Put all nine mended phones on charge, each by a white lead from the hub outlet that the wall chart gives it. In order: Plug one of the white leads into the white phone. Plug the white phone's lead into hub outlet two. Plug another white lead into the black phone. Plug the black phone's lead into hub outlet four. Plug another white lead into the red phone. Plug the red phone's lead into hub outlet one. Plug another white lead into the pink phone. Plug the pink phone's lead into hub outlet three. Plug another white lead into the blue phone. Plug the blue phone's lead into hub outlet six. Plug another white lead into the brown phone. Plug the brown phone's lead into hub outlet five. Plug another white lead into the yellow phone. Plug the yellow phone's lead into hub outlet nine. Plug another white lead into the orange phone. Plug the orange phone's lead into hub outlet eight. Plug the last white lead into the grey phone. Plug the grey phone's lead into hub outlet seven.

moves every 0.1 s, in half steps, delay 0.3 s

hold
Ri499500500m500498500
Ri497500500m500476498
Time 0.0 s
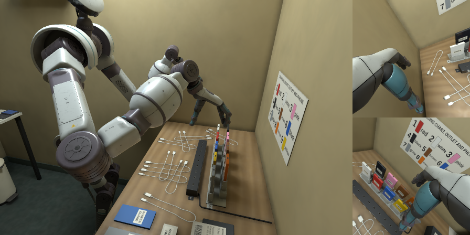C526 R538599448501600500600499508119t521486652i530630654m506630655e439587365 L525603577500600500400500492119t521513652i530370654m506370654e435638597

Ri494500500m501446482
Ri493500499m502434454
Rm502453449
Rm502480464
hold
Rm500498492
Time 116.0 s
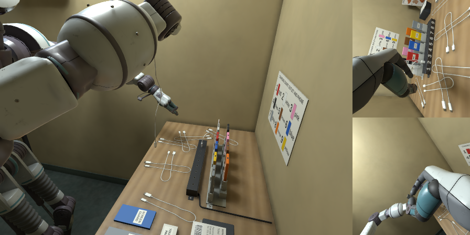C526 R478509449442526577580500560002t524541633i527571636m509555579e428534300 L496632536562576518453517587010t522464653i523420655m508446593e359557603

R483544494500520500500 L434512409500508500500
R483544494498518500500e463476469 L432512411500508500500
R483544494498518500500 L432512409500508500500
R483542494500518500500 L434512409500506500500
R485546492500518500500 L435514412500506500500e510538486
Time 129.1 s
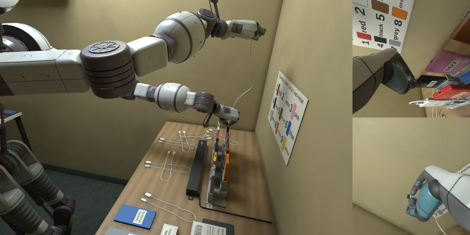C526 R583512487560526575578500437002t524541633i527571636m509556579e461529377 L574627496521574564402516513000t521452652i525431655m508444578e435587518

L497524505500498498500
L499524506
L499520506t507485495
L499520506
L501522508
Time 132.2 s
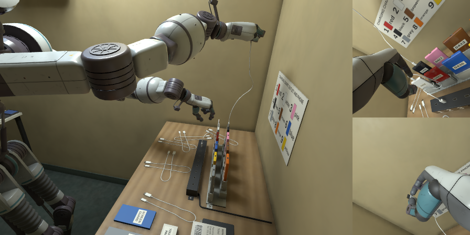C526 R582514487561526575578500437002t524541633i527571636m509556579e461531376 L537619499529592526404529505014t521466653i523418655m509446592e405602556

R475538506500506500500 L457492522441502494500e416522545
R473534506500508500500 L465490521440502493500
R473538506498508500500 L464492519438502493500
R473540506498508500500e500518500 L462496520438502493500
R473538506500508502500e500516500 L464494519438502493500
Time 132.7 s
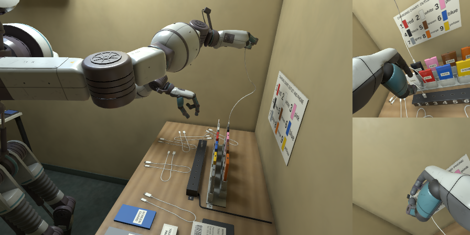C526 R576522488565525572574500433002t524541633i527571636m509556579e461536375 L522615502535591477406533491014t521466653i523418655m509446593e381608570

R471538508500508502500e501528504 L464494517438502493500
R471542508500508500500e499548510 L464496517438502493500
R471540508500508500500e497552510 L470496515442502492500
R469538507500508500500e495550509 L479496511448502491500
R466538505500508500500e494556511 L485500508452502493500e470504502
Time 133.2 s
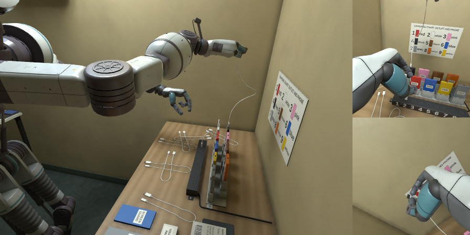C526 R568533490570526566569500428002t524541633i527571636m509556579e461544375 L512611505539562432408529474014t521466653i523418655m509446593e361612576

R462544503500508500500e493554509 L493500507453502495500e475544465
R456548504500508500500 L499498504451502495500e479584424
R450552505500508500500 L500500500450502493500e482596404
R444556506500510500500 L502498500448500491500e488592393
R440558505500512500500 L502498498444500492500
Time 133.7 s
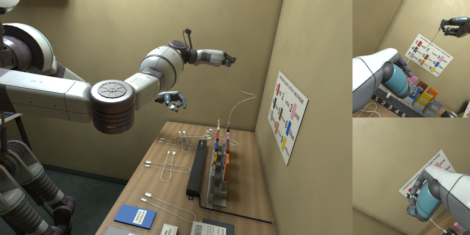C526 R559543491575526561563500423002t524541633i527571636m509556579e459557377 L508608506540523411409521464014t521466653i523418655m509446593e353621570

R438564507498512500500 L502500498442502492500
R436568507498512500500e483566519 L503500495440502493500
R434570506500512500500e477576522 L505496493438502493500
R434572506500512500500e469590525 L505498491438502493500e515544368
R436570507500512500500e464594530 L504496489440502493500e516532374
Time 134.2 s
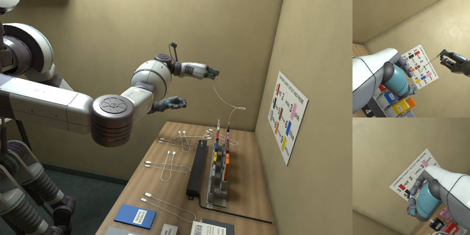C526 R543559491580526554556500417002t524541633i527571636m509556579e456570379 L508605506538474411409508459014t521466653i523418655m509446593e353644536

R441570509500512500500e456596533 L506494485442502492500e520526372
R451560507500510500500e456586529 L511486476447502494500e524516375
R464552503500506500500e457576524 L515484467455500494500e526508385
R480540501e469550513 L518482459465500495500e527500405
R490532501500502498500e485524506 L518484459473502496500e520498432
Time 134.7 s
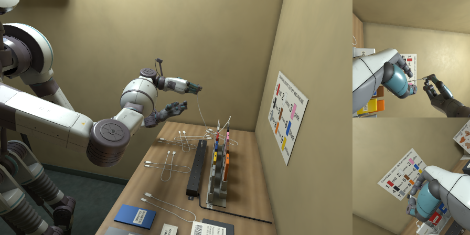C526 R526577492585526545547500412002t524541633i527571636m509556579e446594386 L509601505533429438408492461014t521466653i523418655m509446593e358652503

R496518503 L514486470482500499500e515496461
R498514502 L510494482490500499500e508498483
Le503500493
L502500498498500500500
hold
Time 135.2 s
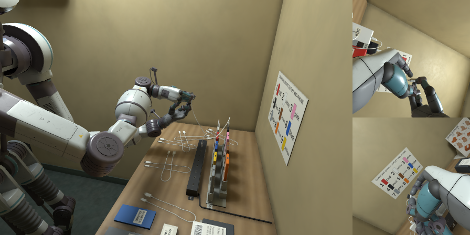C526 R522585492587526543544500410002t524541633i527571636m509556579e442601387 L513597497530414458408485464014t521466653i523418655m509446593e363652487

L500498498
hold
hold
hold
L506502501497500505500t501499500i500501500e499500510
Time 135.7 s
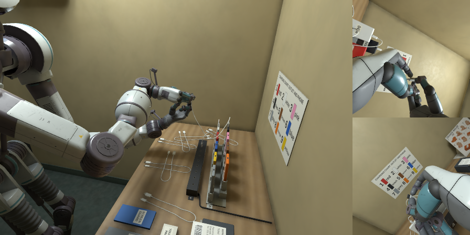C526 R522586492587526543544500410002t524541633i527571636m509556579e442601387 L513596496530414459408485465014t521466653i523418655m509446593e363652486

L516506500493500509500t501496500i500504500e500500514
L523504495490500512500e505498509
L529498490490500512500t500499500i500501500e512496500
R502500500 L524486486493500509500t501493498i501507498m500500498e514496496
L516480486t500499500i500501500m500499500e512496502
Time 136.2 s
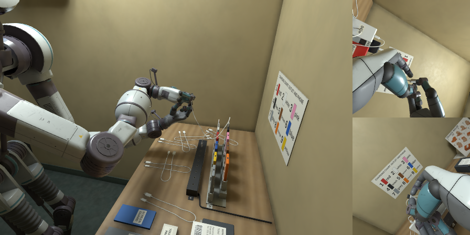C526 R522586492587526543544500410002t524541633i527571636m509556579e442601387 L516597496535414463409478466009t522463653i523420655m509446593e363652488

L509482491t500496499i500505499m500500499e509498507
L503486495t500491497i501510497m500500497e505498503
Lt500503501i500498501m500500501e500500502
L500498500t500501501i500499501m500500501
Rt503509496 Lt500497500i500503499m500500498
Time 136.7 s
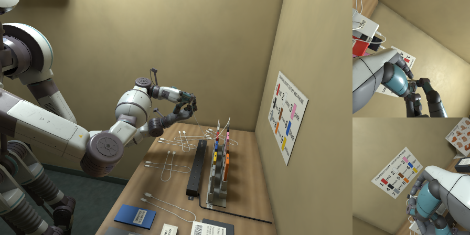C526 R523586492587526543544500410002t524541633i527571636m509556579e442601387 L521593494538414466410473466000t522457651i524427653m509446591e366651488

Lt500503501i500497500m500500501
Lt499505501i499495501
hold
Lt500502501
hold
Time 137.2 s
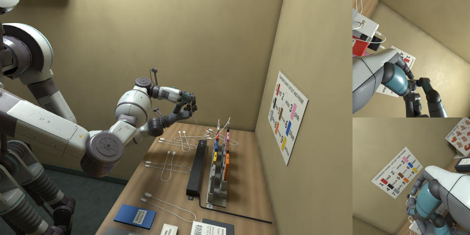C526 R523586492587526543544500410003t525541633i527571636m509556579e442601387 L521593494538414466410473466004t521460653i524424654m509446592e366651489

hold
hold
hold
hold
L500502500t500497499i500501500
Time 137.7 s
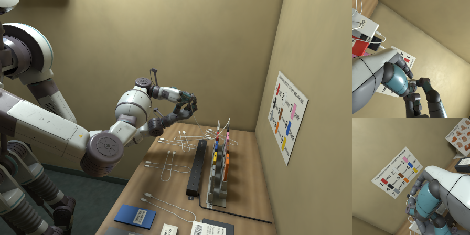C526 R523586492587526543544500410003t525541633i527571636m509556579e442601387 L521593494538414466410473466007t521462654i523422655m509446593e366651489

L500504500498498502500t500493499i500504500
Lt500494500
Li500505500
Lt500497500i500505500
Lt500496500
Lt500498500i501505500
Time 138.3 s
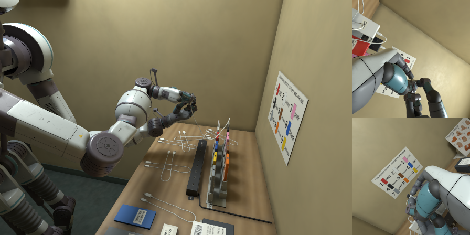C526 R523586492587526543544500410003t525541633i527571636m509556579e442601387 L521593494539414467410472466000t521456653i524426655m509446593e365651488

Lt500497499i500503499
Rt500509496 Lt501492498i502508498m500500498
Lt501488496i502512496m500501496
Lt501488496i502512496
Lm500500496
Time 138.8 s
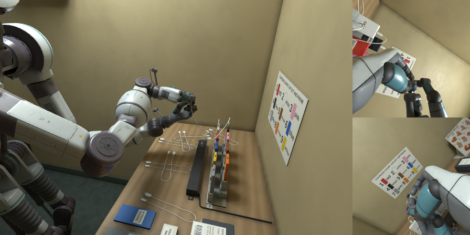C526 R523586492587526543544500410003t525541633i527571636m509556579e442601387 L521593494539414467410472466000t521454653i524430655m509446592e365651488

Lm500500496
Lm500500496
Rt501505498i501496498 Lt501486496i502514495m500500496
Rt501500500i500499500 Lt502485496m500500496
Rt500499500i500501500 Lt502485495i503515495m500500496
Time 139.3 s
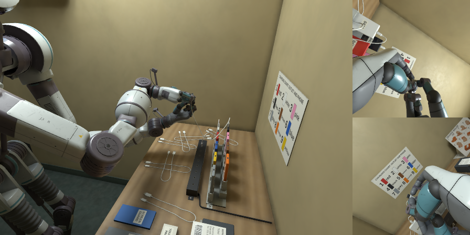C526 R522586492587526543544500410002t524541633i527571636m509556579e442601387 L521593494539414467410472466000t521453653i525430655m509446585e365651488

hold
Rt500498500i500502500 Lm500499498
Rt499497500i499505500m500499504
Rt499495500i499507499m500498508 Lm500498498
Rt499497500m500498509
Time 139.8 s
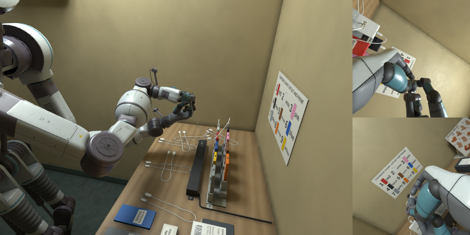C526 R523586492587526543544500410004t525540633i527572636m509556579e442601387 L521593494539414467410472466000t521453653i525430655m509446580e365651488

Rt500500499m500500509
Rt500501500
R498500498m500500504
R496498499
R491494495
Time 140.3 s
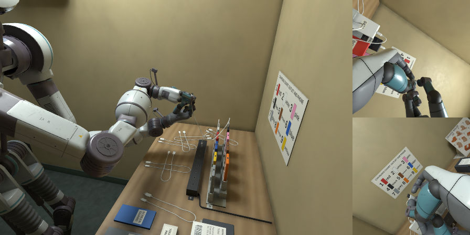C526 R523586492587526543544500410010t524537633i526579635m509554591e442601387 L521593494539414467410472466000t521453653i525430655m509444578e365651488

R487488492
R479484483 L500502500504500499500
R469482470e485524480 L500508502510502499500
R459480451e477536465 L501516504520506497500e503498536
R452478432498498500500 L501524506530508496500e507496560
